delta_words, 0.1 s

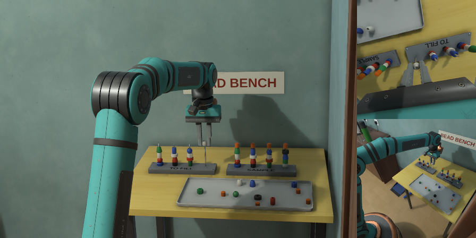R 50 654 1794, 0 100 0, -98 0 19, 17. Camera 757, -2 30 95, 100 5 0

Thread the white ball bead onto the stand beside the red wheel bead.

R down 22 close 4
